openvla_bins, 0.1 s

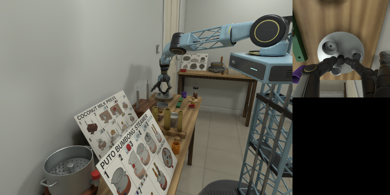R 171 -58 1745, 3 93 37, -91 -13 39, 19, tips 0 -24 175, 30 115 165, 0 19 177, -30 115 165. Base. Camera 605, -1 -94 -34

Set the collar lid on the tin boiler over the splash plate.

128 112 122 128 134 130 7 128 130 127 128 126 129 128 126 127 128 126 129 128 128 128
